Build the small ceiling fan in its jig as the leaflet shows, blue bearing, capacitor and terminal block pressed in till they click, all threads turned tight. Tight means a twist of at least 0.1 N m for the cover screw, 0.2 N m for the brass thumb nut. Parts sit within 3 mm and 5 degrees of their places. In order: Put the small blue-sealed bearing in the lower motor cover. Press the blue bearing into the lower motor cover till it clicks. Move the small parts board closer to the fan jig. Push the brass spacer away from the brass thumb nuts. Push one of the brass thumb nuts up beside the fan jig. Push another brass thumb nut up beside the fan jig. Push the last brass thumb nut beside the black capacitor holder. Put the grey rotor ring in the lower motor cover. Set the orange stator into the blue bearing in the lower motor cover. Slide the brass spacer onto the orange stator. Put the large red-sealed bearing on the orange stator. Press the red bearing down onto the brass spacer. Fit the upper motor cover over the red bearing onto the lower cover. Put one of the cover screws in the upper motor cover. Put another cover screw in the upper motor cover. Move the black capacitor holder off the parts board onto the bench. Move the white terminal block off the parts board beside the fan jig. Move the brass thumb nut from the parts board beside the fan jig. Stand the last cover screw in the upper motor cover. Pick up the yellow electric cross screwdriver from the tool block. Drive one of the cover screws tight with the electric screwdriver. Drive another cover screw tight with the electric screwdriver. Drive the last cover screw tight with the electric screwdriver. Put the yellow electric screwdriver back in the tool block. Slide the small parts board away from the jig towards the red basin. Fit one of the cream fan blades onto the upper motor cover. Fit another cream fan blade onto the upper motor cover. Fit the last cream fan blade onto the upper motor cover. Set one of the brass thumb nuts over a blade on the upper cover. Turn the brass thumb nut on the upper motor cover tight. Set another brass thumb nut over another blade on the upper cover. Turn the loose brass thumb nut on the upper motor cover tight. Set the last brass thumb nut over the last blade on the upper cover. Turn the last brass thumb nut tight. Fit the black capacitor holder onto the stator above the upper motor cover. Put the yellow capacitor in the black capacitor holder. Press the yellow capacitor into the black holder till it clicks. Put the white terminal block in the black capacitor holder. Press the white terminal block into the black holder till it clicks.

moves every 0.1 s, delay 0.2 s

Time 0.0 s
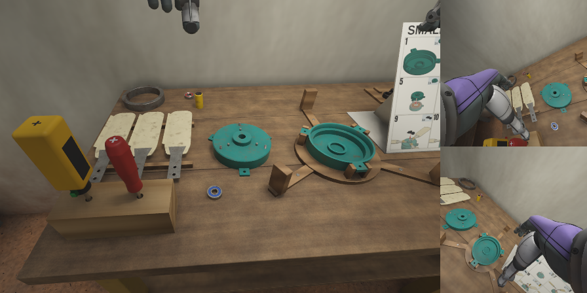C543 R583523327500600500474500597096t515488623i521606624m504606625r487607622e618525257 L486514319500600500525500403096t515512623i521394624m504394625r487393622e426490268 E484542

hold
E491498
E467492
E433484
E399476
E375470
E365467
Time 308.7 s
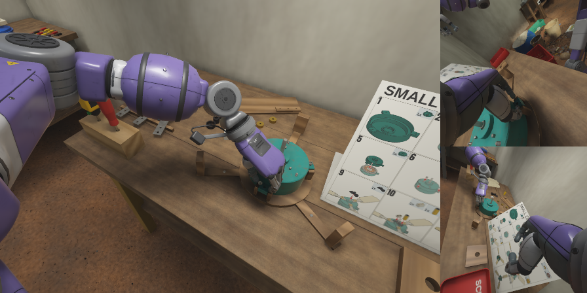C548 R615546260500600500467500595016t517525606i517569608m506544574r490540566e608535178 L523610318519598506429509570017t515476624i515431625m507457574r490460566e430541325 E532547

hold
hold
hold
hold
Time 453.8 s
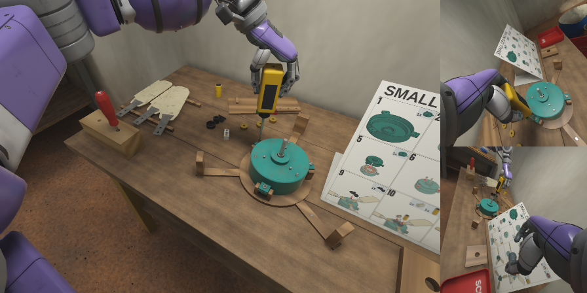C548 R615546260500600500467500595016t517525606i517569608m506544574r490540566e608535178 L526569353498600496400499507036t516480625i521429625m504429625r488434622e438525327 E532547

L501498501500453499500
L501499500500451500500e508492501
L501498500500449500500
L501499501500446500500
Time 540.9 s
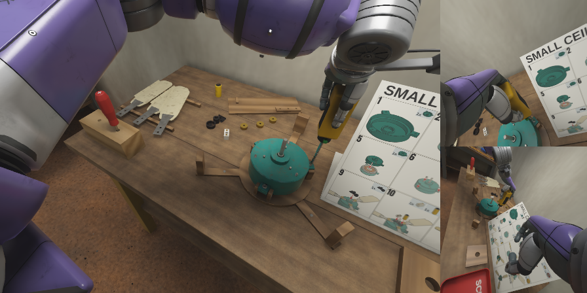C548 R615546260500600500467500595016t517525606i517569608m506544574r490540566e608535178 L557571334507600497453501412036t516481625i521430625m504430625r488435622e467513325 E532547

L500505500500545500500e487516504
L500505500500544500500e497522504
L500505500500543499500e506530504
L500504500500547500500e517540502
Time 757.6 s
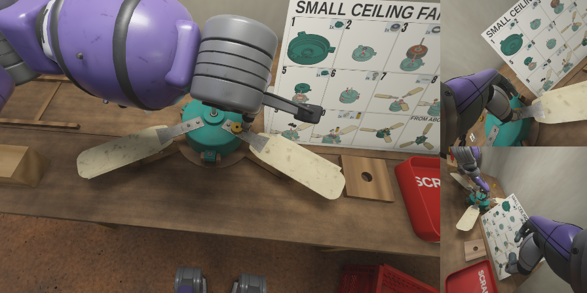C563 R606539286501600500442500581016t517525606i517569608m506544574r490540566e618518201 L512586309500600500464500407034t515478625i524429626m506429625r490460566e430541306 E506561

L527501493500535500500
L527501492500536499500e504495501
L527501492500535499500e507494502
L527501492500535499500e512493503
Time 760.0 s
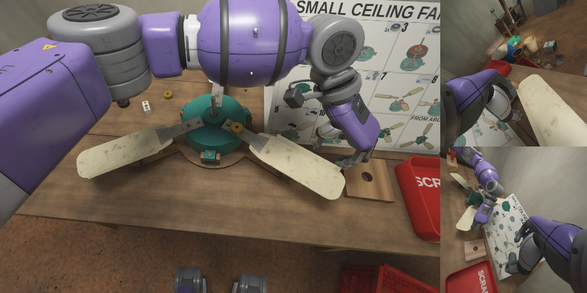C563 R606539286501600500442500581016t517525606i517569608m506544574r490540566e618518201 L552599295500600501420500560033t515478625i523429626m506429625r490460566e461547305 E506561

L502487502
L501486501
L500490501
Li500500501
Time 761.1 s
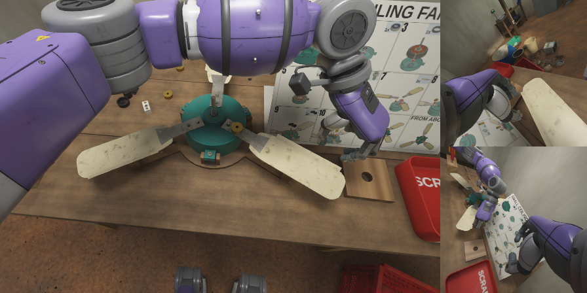C563 R606539286501600500441500581016t517525606i517569608m506544574r490540566e618518201 L552593296500600501420500560034t515478625i523429626m506429625r490460566e462544306 E506561

L501515500
L499509498
L498503496500500499500
L497501496
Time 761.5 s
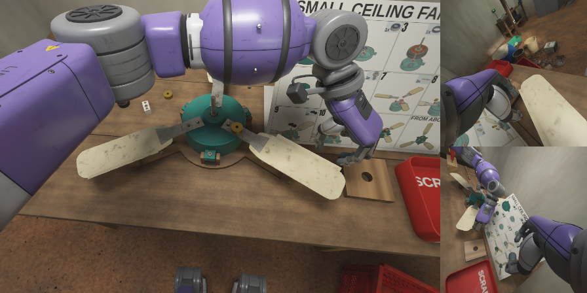C563 R606539286501600500442500581016t517525606i517569608m506544574r490540566e618518201 L553598296500600500420500559034t515478625i523429626m506429625r490460566e463547305 E506561

L498500498
L499500499
L500497501
L501492502i501500499
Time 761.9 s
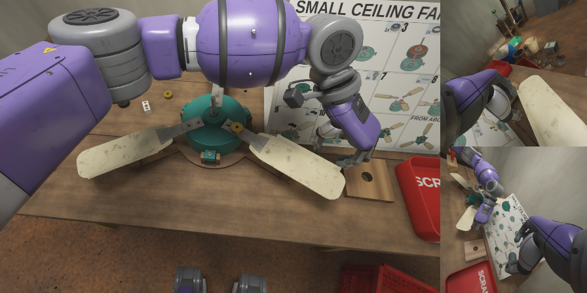C563 R606539286501600500442500581016t517525606i517569608m506544574r490540566e618518201 L552598295501600500420501559034t515478625i523429626m506429625r490460566e461548305 E506561

L502487502e503489502
L501485502
L501490501
L500497500i500500501
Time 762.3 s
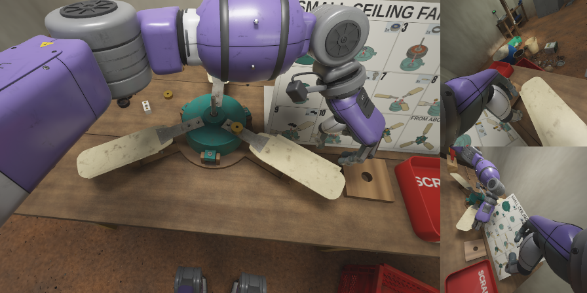C563 R606539287501600500442500581016t517525606i517569608m506544574r490540566e618518201 L553595296501600500420501559033t515478625i524430625m506429625r490460566e462546306 E506561

hold
hold
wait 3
L501508501
L501516502500501501500
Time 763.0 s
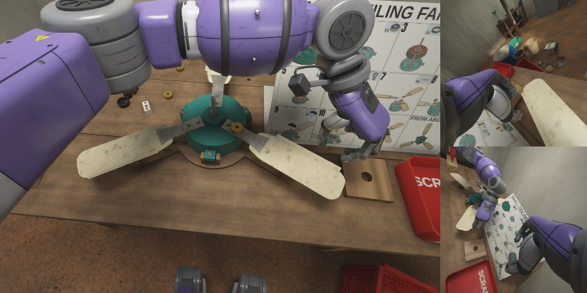C563 R606539287501600500442500581016t517525606i517569608m506544574r490540566e618518201 L553593296501600500420501559033t515478625i524429626m506429625r490460566e462544306 E506561

L500515501
L498509499
L497504497
L497501495
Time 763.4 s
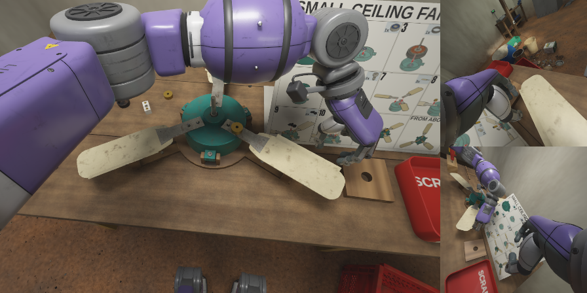C563 R606539286501600500442500581016t517525606i517569608m506544574r490540566e618518201 L553598296500600499420500560033t515478625i524429626m506429625r490460566e463547305 E506561

hold
hold
L500496501
L501491502i500499499
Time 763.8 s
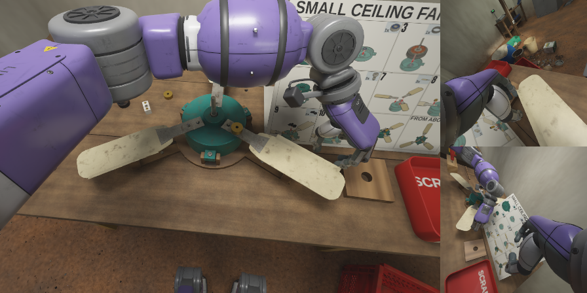C563 R606539287501600500442500581016t517525606i517569608m506544574r490540566e618518201 L552599295500600500420500560033t515478625i523430626m506429625r490460566e462547305 E506561

L502487502
L501486501
L501490501
Li500500501
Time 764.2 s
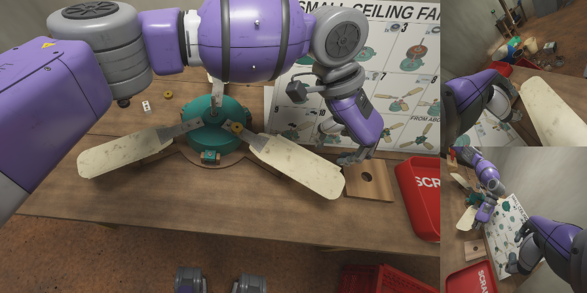C563 R606539287501600500442500581016t517525606i517569608m506544574r490540566e618518201 L552596296500600500420500560033t515478625i524429625m506429625r490460566e462546306 E506561

L500500500
hold
hold
hold
hold
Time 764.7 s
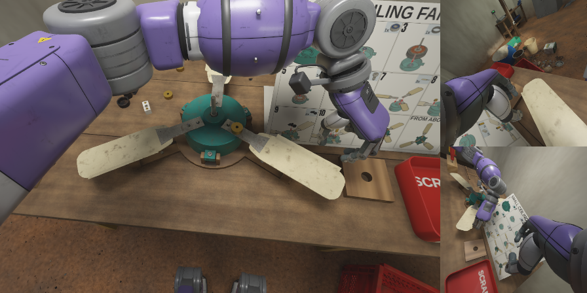C563 R606539287501600500442500581016t517525606i517569608m506544574r490540566e618518201 L552593296500600500420500560034t515478625i524429626m506429625r490460566e462545306 E506561

L497492501501499500500t500497499i500502499m500501500
L491484503501497500500t500492498i500505499m500503499r500500499
L477484507500492500500t500498500i500502500m500501500r500500501e471488506
L462490512500487500500t500494499i500503499m500502499r500500499e455489506
L452495515500483500500t500503501i500498500m500500501r500500501e444493502
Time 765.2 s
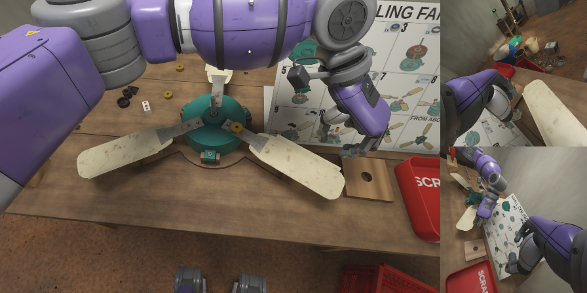C563 R606539287501600500441500581016t517525606i517569608m506544574r490540566e618518201 L550589297500600501418500558027t515473623i524432625m506431625r490460565e460543307 E506561

L449497516499482500500e441495497
L450497516499483499500e443495493
L449497516500482500500
L450497516500482500500
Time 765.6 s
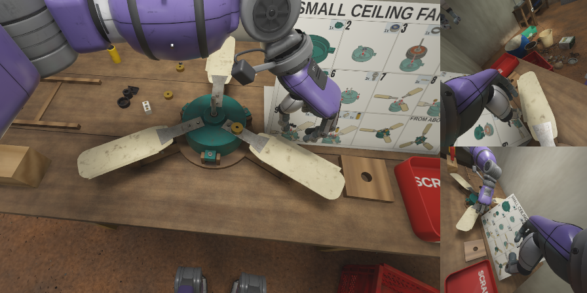C563 R606539287501600500442500581016t517525606i517569608m506544574r490540566e618518201 L530587303500600500407500536029t515474624i524431625m506431625r490460566e439540308 E506561

L452498516500483500500
L462508512500487500500
L474518508500491501500
L488524504
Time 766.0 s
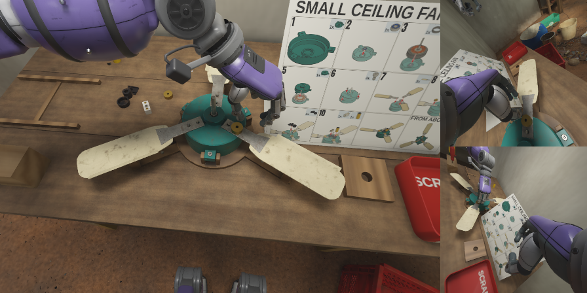C563 R606539287501600500441500581016t517525606i517569608m506544574r490540566e618518201 L510586310501600501401501512029t515475624i524431625m506431626r490460566e416538302 E506561

L496522502e497507497
L500517500e500505499
L500512500e501504500
hold
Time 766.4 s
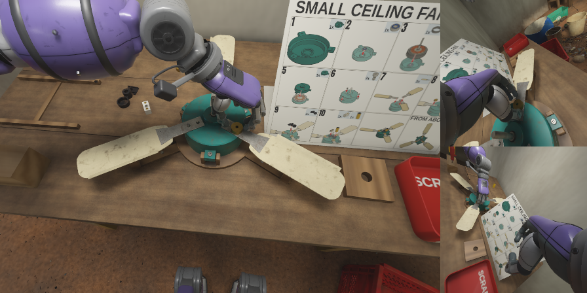C563 R606539287501600500442500581016t517525606i517569608m506544574r490540566e618518201 L505595312500600501400500507029t515475624i524431625m506431626r490460566e409541298 E506561

L501502500
hold
hold
hold
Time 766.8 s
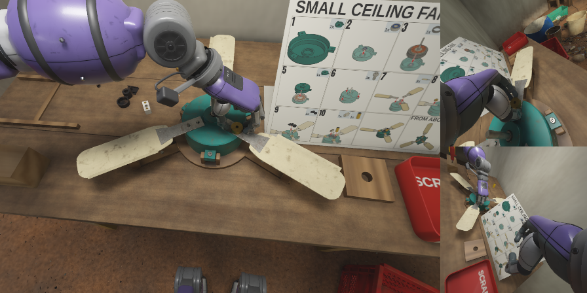C563 R606539286501600500442500581016t517525606i517569608m506544574r490540566e618518201 L505597312500600501400500507029t515475624i524431625m506431626r490460566e410542298 E506561

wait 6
Lt500499500m500502500
Lt500495500i500505500m500505500
Li500510500m500505500
Lt500495500i500506500m500506500
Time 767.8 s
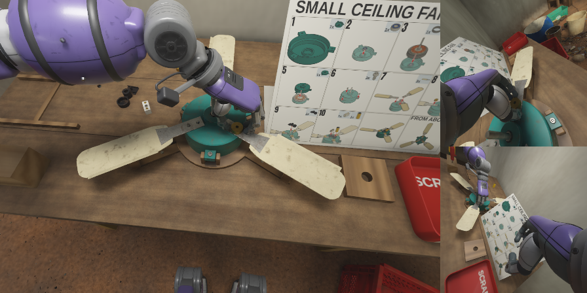C563 R606539286501600500441500581016t517525606i517569608m506544574r490540566e618518201 L505597312500600501400500507028t515475624i524431625m506432626r490460566e410542298 E506561

Lt500496500i500499500m500501500
Lt500492498i499504499m500505498r500500499
Lt502480493i498511497m500510495r500500497
L500500500t502475490i498514495m500513494
Lt502477491r500500497
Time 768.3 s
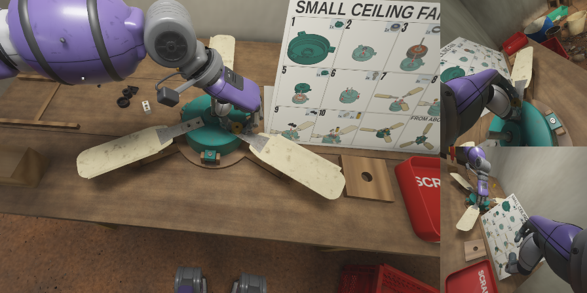C563 R606539286501600500441500581016t517525606i517569608m506544574r490540566e618518201 L505597312500600501400500507019t515470624i524436625m506436626r490460566e410542298 E506561

L500499500500496500500t502476491i498514495m499513494r500500497
L500499500500490500500i498514496m499513495r500500497
L500499500500483499500t503476491r500500497
L500499500500479499500i498513496r500500497
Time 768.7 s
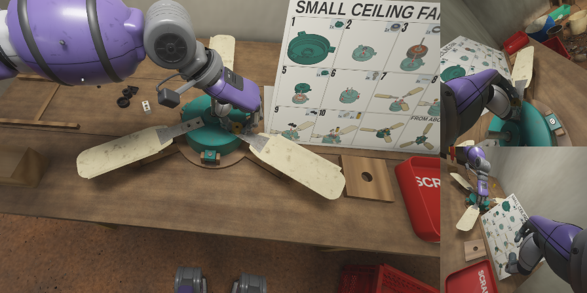C563 R606539286501600500442500581016t517525606i517569608m506544574r490540566e618518201 L505597311500600501400500503017t514469624i524437625m506437625r490460562e410542298 E506561

L500500501500476500500t506473489i497514495m500515493
L500500501500476500500t508470487i497515494m499517492r500499497
L500499501500475500500t510467485i497516494m499519491
L499499501500475500500t513467485
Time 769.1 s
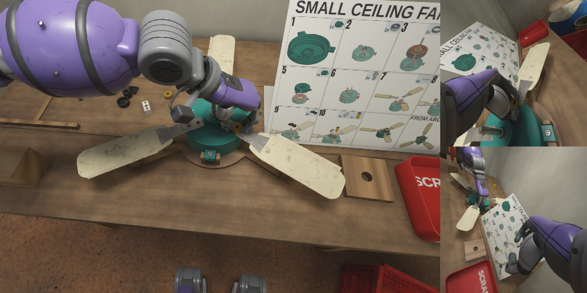C563 R606539286501600500442500581016t517525606i517569608m506544574r490540566e618518201 L506597311501600500404501473017t510469624i524439625m507436626r490460558e408543297 E506561

L500499501500477500500t514468486r500499499
L500499500500481500500t514470487m500516493r500498499
L500499499500489500500t515472488m499515493e505501502
L500499499500495500500t516474490i495514495m499514494
